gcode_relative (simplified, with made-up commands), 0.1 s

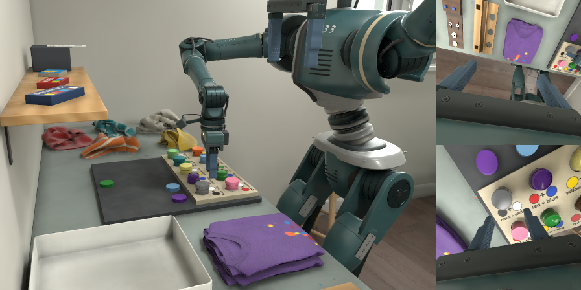R 369 -71 817, 1 0 -100, -21 -98 0, 55. L 367 303 1161, 0 0 -100, 0 -100 0, 110. Base. Camera 739 903 1213, -35 -89 -30, -93 36 2

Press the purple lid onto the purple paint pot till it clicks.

T1 G91 G1 X21.5 Y-0.3 Z-4.8
